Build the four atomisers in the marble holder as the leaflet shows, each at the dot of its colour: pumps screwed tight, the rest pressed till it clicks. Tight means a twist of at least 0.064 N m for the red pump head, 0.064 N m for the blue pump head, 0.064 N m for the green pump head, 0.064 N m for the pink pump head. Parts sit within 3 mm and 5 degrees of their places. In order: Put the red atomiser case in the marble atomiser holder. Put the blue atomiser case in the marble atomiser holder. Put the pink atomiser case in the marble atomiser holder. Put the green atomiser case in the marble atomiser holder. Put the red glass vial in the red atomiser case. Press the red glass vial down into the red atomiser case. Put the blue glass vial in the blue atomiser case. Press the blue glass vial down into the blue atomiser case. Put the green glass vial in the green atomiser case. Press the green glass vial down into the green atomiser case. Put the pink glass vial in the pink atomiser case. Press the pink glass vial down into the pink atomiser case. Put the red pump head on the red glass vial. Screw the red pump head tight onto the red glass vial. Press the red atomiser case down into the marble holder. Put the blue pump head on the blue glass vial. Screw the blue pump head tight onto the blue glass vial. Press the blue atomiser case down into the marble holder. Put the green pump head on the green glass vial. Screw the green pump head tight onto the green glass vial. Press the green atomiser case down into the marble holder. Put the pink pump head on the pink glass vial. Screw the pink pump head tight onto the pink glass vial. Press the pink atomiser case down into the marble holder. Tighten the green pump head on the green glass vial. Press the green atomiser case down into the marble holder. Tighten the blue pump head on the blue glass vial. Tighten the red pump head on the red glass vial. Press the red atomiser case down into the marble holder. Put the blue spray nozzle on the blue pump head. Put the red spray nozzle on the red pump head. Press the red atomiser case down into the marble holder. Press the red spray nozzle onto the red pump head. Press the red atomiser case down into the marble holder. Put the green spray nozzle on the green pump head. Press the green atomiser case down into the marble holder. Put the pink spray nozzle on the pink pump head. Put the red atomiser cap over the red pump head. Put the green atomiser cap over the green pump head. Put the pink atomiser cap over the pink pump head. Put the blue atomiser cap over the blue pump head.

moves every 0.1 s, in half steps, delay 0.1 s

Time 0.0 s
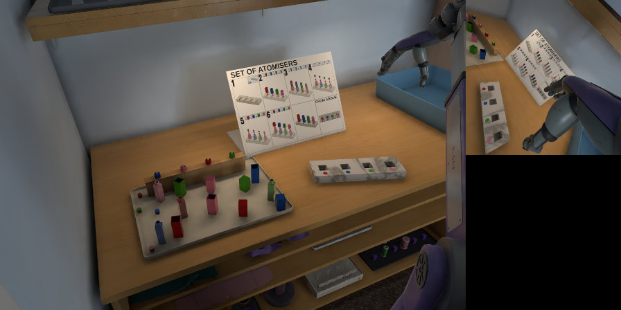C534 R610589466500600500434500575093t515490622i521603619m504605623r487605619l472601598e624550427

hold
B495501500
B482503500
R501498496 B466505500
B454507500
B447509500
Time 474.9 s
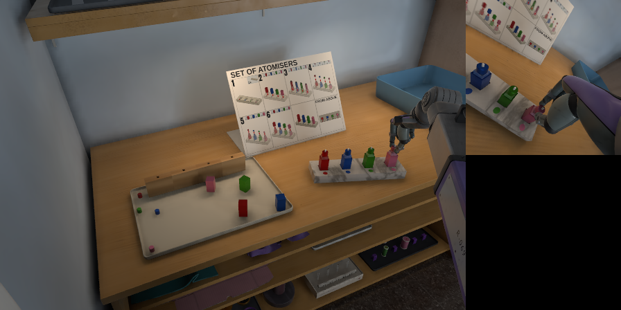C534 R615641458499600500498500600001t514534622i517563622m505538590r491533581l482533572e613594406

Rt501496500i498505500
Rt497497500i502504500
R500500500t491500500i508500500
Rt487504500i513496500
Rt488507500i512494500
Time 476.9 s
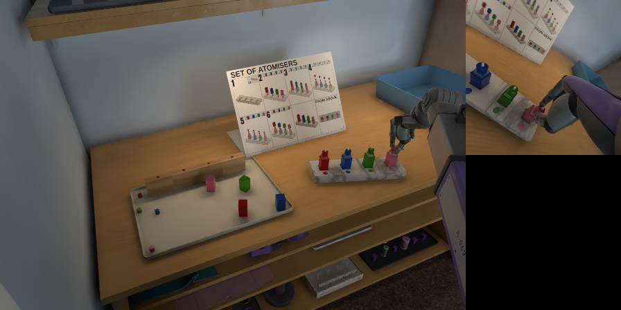C534 R615641458499600500498500600002t515534622i516563622m505538590r491533581l482533572e613594406

Rt499497500i501504500
Rt494498500i506502500
Rt488502500i511498499
Rt487506500i513494500
Rt491508500i508493500
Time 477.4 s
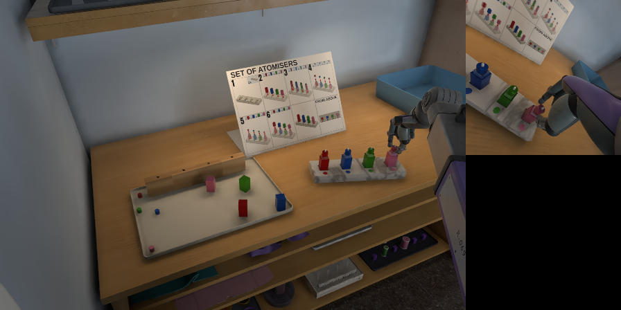C534 R615641458500600500498500600006t507531622i524566622m505538590r491533581l482533572e613594406

Rt498508500i502493500
Rt504508499i497493498
Rt506508499i496493499
Rt506506499i497496499
Rt505505499i497498500
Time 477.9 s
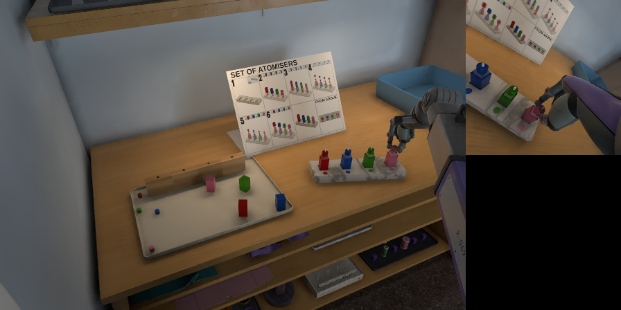C534 R615641458499600500498500600000t504538622i527557622m505539590r491533581l482533572e613594406

Rt506504499i497498500
Rt507504498i496499499
Rt508503498i495499499
Rt509504498i494498499
Rt509504498i495497499
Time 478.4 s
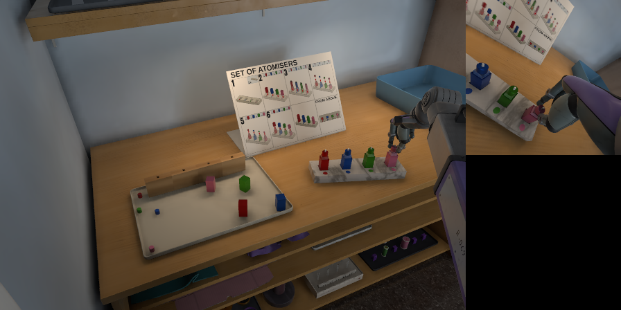C534 R615641458499600500498500600000t508536622i522561622m505538590r491533581l482533572e613594406

Rt508505498i496496499
hold
Rt503499500i498502500
Rt502496500i499505500
Rt501496500i499505500
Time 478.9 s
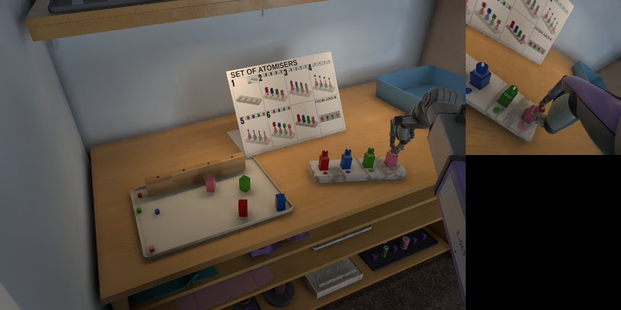C534 R615641458499600500498500600002t515534622i516563622m505538590r491533581l482533572e613594406

Rt496497500i504503500
Rt490501500i509499500
Rt486505499i513495499
Rt488507499i511494499
Rt495507499i504493499
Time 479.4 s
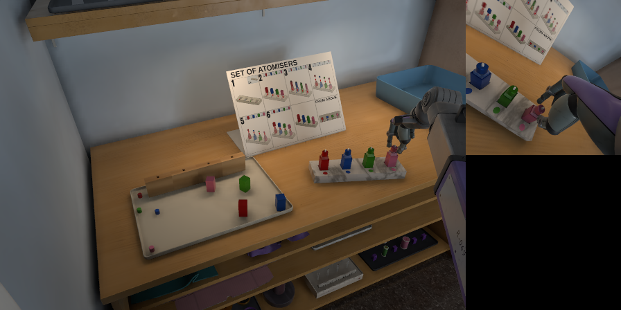C534 R615641458500600500498500600003t505533622i527564623m505538590r491533581l482533572e613594406

Rt502507500i498493499
Rt505508500i495493499
Rt506506500
hold
Rt506504499i497498500
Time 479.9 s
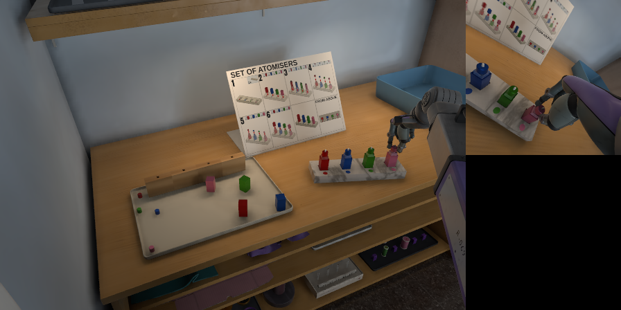C534 R615641458499600500498500600000t504538622i526558622m505539590r491533581l482533572e613594406

R501500498t507504498i496499499
Rt508503498i495499499
Rt509504498i495498499
Rt509504498i495497499
Rt508505498i495496499
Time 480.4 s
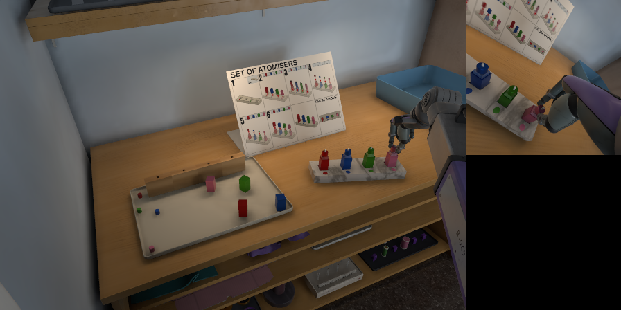C534 R615641458499600500498500600000t510535622i520562623m505538590r491533581l482533572e613594406

Rt507505498
Rt504500500i498501500
Rt502497500i499504500
Rt501496500i499505500
Rt498496500i502504500
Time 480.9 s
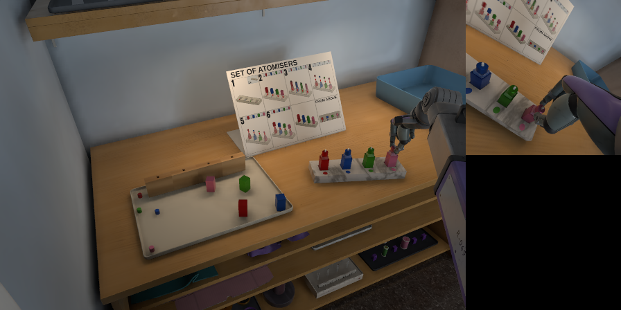C534 R615641458499600500498500600004t516533622i516565623m505538590r491533581l482533572e613594406

Rt492499500i507501500
Rt487503500i512497500
Rt487507500i512494500
Rt492508499i507493499
Rt499508499i500493499
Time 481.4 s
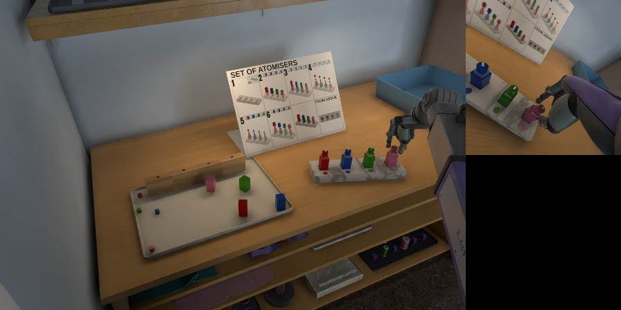C534 R615641458499600500498500600002t503534622i528563623m505538590r491533581l482533572e613594406

Rt504508499i496493499
Rt506508499i496493499
Rt506505499i497496499
Ri497497499
Rt506504498i496499499
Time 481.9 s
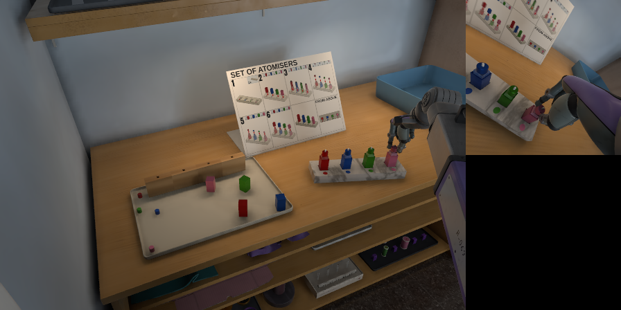C534 R615641458499600500498500600000t504538622i526557622m505539590r491533581l482533572e613594406

Rt507504498i496499499
Rt508503498i495499499
Rt509504499i495497499
Rt508504498i495496499
Rt507505498i496495499
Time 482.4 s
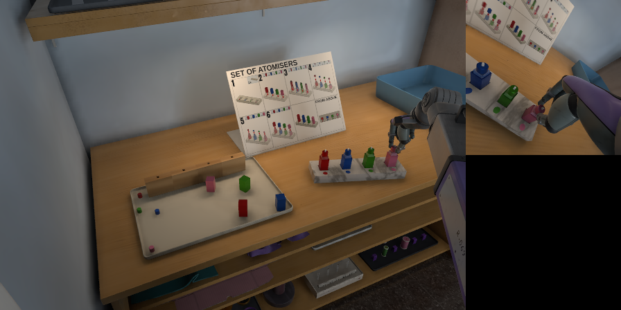C534 R615641458499600500498500600000t511535622i519563623m505538590r491533581l482533572e613594406

Rt506505498
Rt503498500i499502500
Rt502496500i499505500
Rt500496500i500505500
Rt494498500i504503500
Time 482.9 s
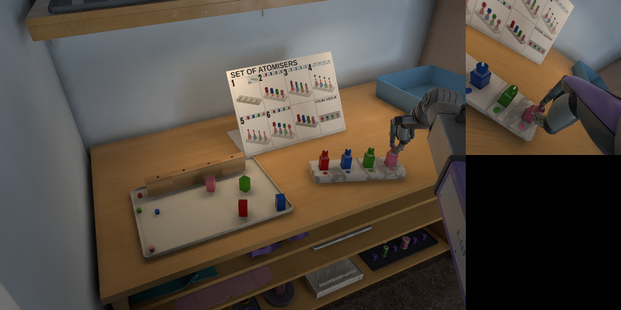C534 R615641458499600500498500600005t516532622i515566623m505538590r491533581l482533572e613594406

Rt488501500i510499500
Rt486505500i513495500
Rt490507500i510493500
Rt497508499i504493499
Rt503508499i498493499
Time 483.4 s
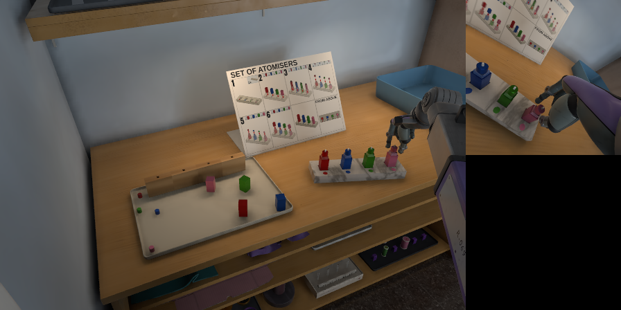C534 R615641458500600500498500600002t502534622i529563623m505538590r491533581l482533572e613594406

Rt506508499i495493499
Rt506506499
Rt505505499i497497499
Rt506504499i497498500
Rt507504498i496499499
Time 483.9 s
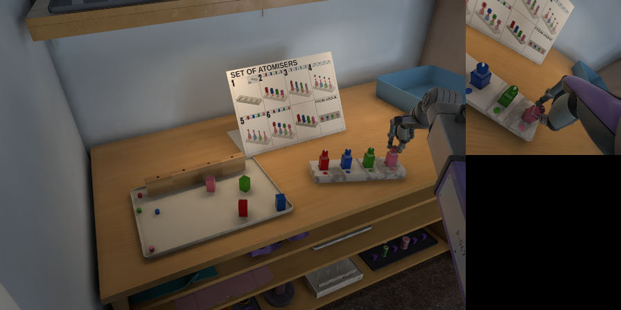C534 R615641458499600500498500600000t505538622i525558622m505539590r491533581l482533572e613594406

Rt508503498i495499499
Rt509504498i495498499
Rt508504498i495497499
Rt508505498i496496499
hold
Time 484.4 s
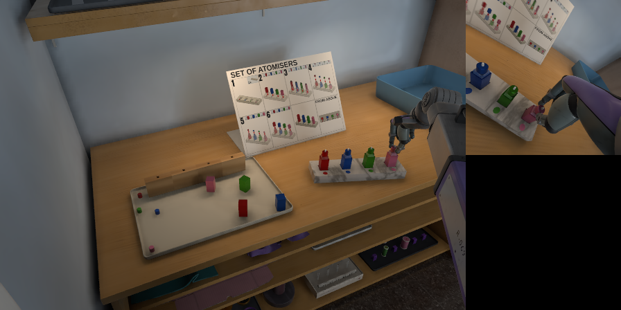C534 R615641458499600500498500600001t512535622i518562622m505538590r491533581l482533572e613594406

Rt504500500i498502500
Rt502497500i498504500
Rt501496500i499505500
R498500499t497497500i503503500
Rt491500500i509500500
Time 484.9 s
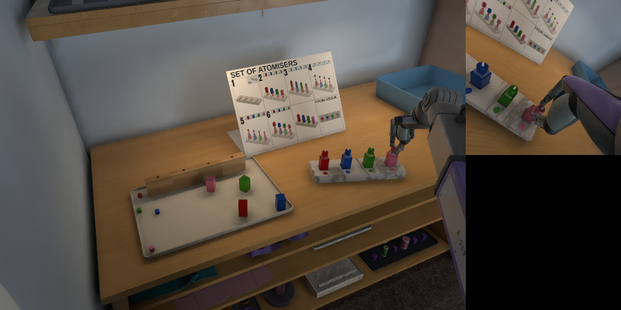C534 R615641458500600500498500600006t516531622i515567623m505538590r491533581l482533572e613594406

Rt486504499i512496499
Rt487507499i511494499
Rt494507499i506494499
Rt501507500i500493500
Rt506507500i496493499
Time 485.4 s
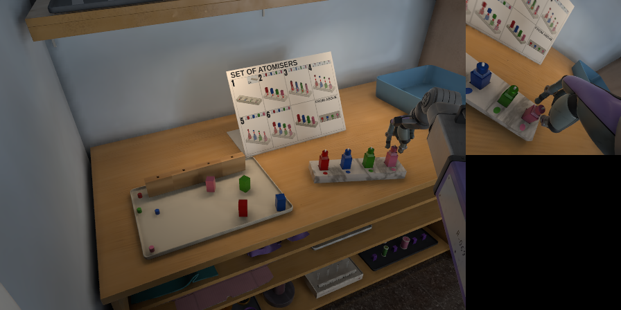C534 R615642458500600500498500600000t501537621i530561622m505538590r491533581l482533572e613594406

Rt506506500i495495499
Rt506505499
Ri497498500
Rt507504499i497499500
Rt508504498i496499499
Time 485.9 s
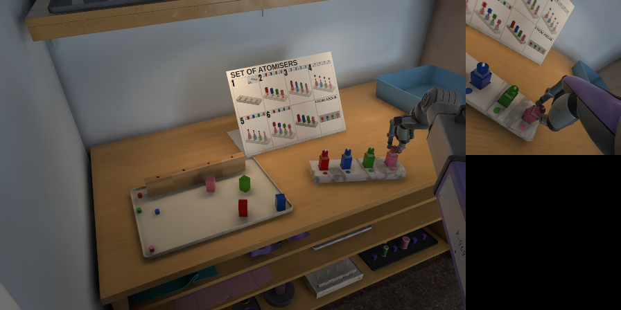C534 R615641458500600500498500600000t505537622i525558622m505539590r491533581l482533572e613594406

Rt508504498i495498499
Rt509504498i495498499
Rt508505498i495496499
Rt507505498
Rt504500500i497501500
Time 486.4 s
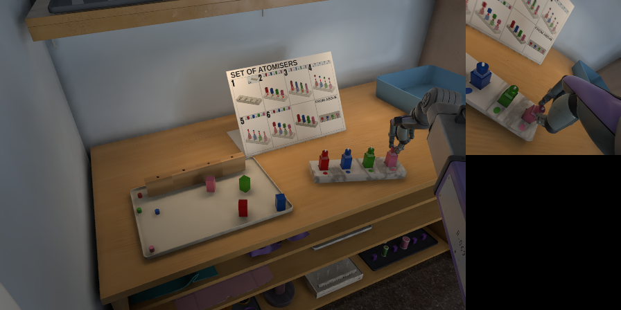C534 R615642458499600500498500600001t513535622i517563623m505538590r491533581l482533572e613594406

Rt503498500i499503500
Rt502496500i499505500
Rt499496500i501504500
Rt493498499i506502499
Rt488503499i511498499
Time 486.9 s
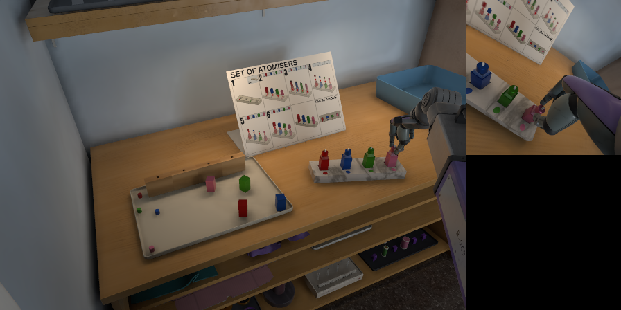C534 R615641458499600500498500600007t516530622i516567623m505538590r491533581l482533572e613594406

Rt486506500i512494500
Rt491507500i508493500
Rt498507500i502493500
Rt504508499i497493499
Rt506508499i495493499
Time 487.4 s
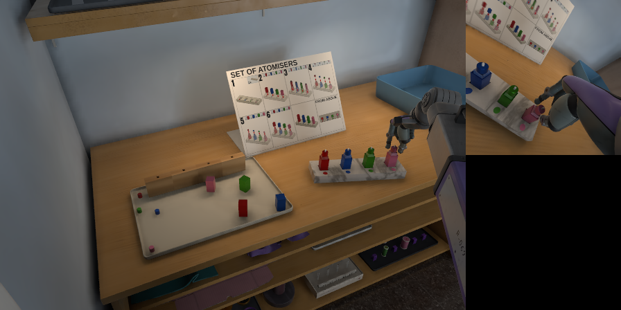C534 R615641458500600500498500600000t501536622i529560622m505539590r491533581l482533572e613594406

Rt506506499i496496499
hold
Rt506504499i497499500
Rt507504498i496499499
Rt509504498i496499499
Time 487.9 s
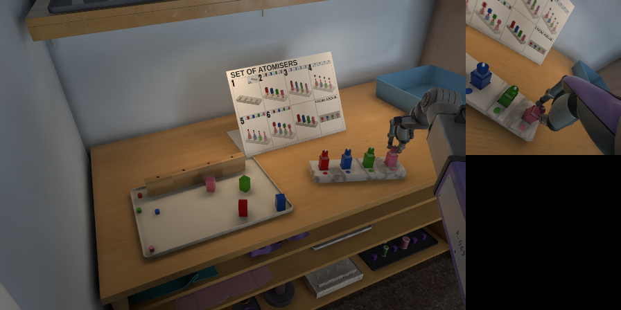C534 R615641458499600500498500600000t505537622i524559622m505539590r491533581l482533572e613594406

Rt509504498i495498499
Rt509504498i495497499
Rt508505498i496496499
hold
Rt503499500i498501500
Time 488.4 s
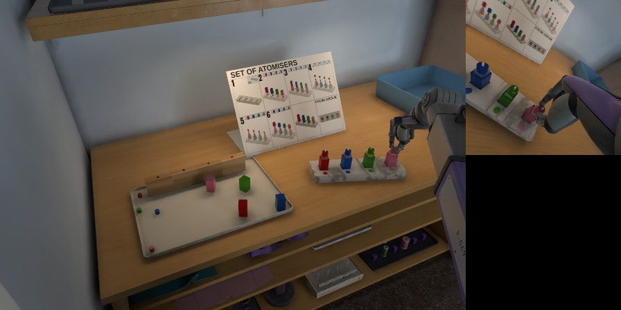C534 R615642458500600500498500600001t514535622i517563622m505538590r491533581l482533572e613594406

Rt502496500i498504500
Rt501496500i499505500
Rt496497500i504503500
Rt490501500i510500500
Rt486505500i512495500
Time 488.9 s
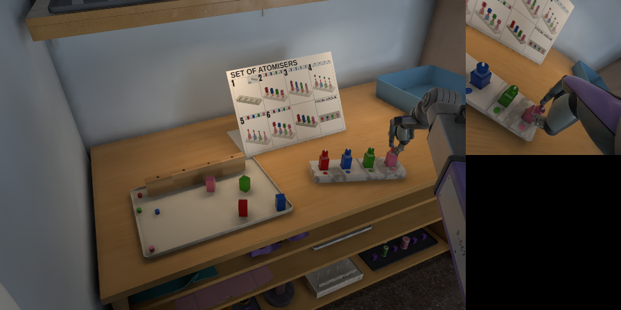C534 R615641458499600500498500600007t514531622i518567622m505538590r491533581l482533572e613594406

Rt488507500i510494500
Rt495507499i504493499
Rt502507499i499493499
Rt506508499i496493499
Rt506506499i496495499
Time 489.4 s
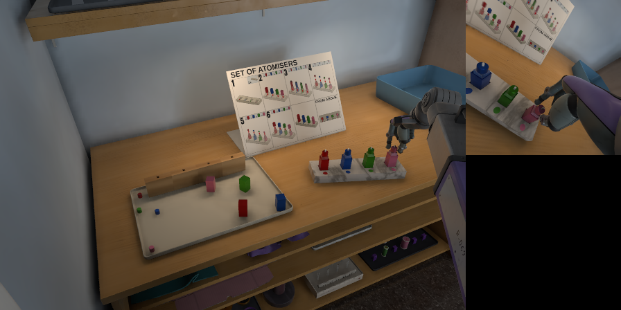C534 R615641458499600500498500600000t503537622i528558622m505539590r491533581l482533572e613594406

Rt505505499i497497499
Rt505504499i497498500
Rt507504499i497499500
Rt508504498i496499499
Rt509504498i495498499
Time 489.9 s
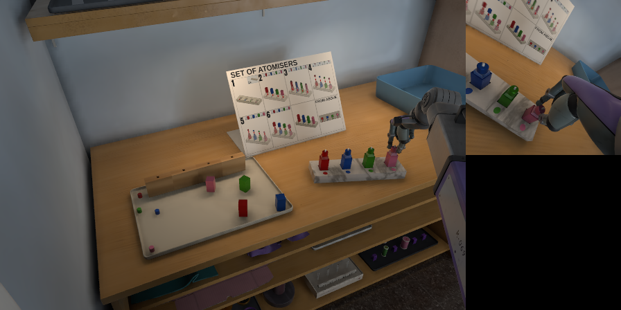C534 R615641458500600500498500600000t506537622i524559622m505539590r491533581l482533572e613594406

Rt509504498i495498499
Rt508505498i495497499
Rt507506498
Rt504500500i497501500
Rt503497500i498504500
